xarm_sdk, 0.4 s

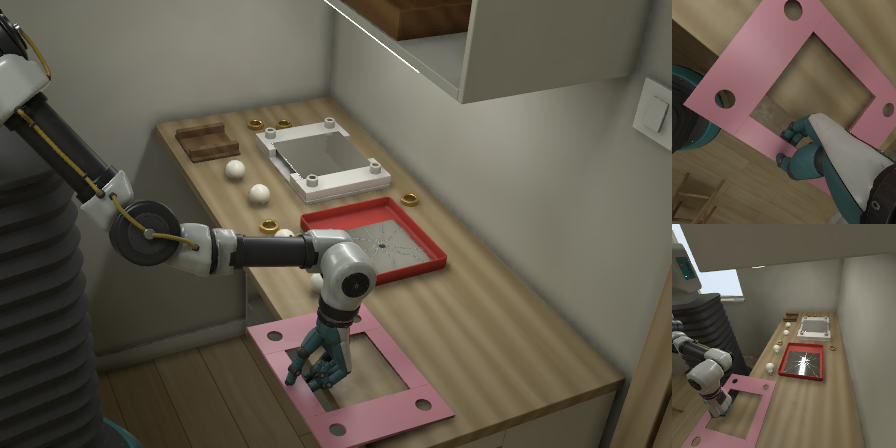R 325 -514 30, -76 12 -64, 64 -10 -76, 7, tips 15 46 122, 24 68 125, 6 66 125, -10 40 63, -21 39 57. Base. Camera -285 -1364 1033, 52 65 -55, 80 -59 6
arm.set_servo_cartesian([324.8, -514.2, 29.6, -130.1, 0.1, 81.0])
arm.set_gripper_position(58)
arm.move_thumb(15.5, 45.7, 122.2)
arm.move_index(23.7, 68.3, 124.9)
arm.move_middle(6.0, 66.1, 124.8)
arm.move_ring(-9.7, 40.5, 63.0)
arm.move_little(-21.0, 39.3, 57.0)
base.move(0.0, 0.0, 0.0)

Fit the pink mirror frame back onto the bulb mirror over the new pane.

arm.set_servo_cartesian([325.7, -514.4, 60.0, -130.3, 0.1, 81.1])
arm.set_gripper_position(0)
arm.move_thumb(17.5, 58.7, 116.2)
arm.move_index(22.7, 58.3, 122.9)
arm.move_middle(5.5, 57.3, 121.2)
arm.move_ring(-9.7, 40.5, 58.4)
arm.move_little(-20.9, 39.5, 54.5)
